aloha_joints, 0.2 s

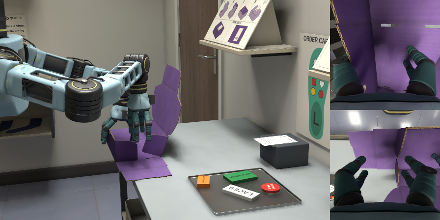R joints 72 42 -70 104 -102 100 148, 477 -158 909, 0 0 -100, -1 100 0, 81, tips 19 -48 131, 19 49 131, -19 47 131, -19 -50 131. L joints 66 22 -78 91 -102 96 68, 433 45 827, -19 -1 -98, 98 2 -19, 92, tips 19 54 132, 19 -54 131, -19 -55 131, -19 53 132. Torso joints 658. Base. Camera 241 -1521 1326, 22 94 -24, 97 -24 -3
[1.159, 0.385, -1.369, 1.582, -1.783, 1.679, 1.182, 0.82, 0.019, 0.054, 0.132, 0.019, -0.054, 0.131, -0.019, -0.055, 0.131, -0.019, 0.053, 0.132, 1.249, 0.727, -1.223, 1.809, -1.785, 1.748, 2.577, 0.73, 0.019, -0.048, 0.131, 0.019, 0.049, 0.131, -0.019, 0.047, 0.131, -0.019, -0.050, 0.131, 0.658, 0.000, 0.000, 0.000]

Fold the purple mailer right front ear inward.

[1.151, 0.377, -1.375, 1.556, -1.780, 1.675, 1.167, 0.84, 0.019, 0.055, 0.132, 0.019, -0.055, 0.131, -0.019, -0.054, 0.132, -0.019, 0.054, 0.132, 1.276, 0.648, -1.224, 1.761, -1.783, 1.771, 2.606, 0.65, 0.019, -0.043, 0.131, 0.019, 0.045, 0.131, -0.019, 0.042, 0.131, -0.019, -0.045, 0.131, 0.658, 0.000, 0.000, 0.000]
